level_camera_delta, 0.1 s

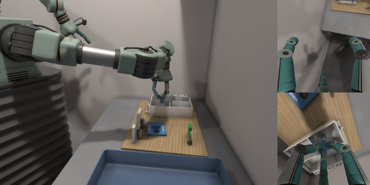R 121 330 888, -1 100 0, -35 -1 94, 11, tips 0 -12 144, 12 7 145, -12 7 145. L -320 94 1008, 33 90 28, 57 5 -82, 142, tips 0 82 147, 71 -41 147, -71 -41 147. Base. Camera 433, 0 33 94, 100 1 0

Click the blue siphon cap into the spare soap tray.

R501506499500500499518t500527481i465481469m535481469 L500500500500500500500 B500500500
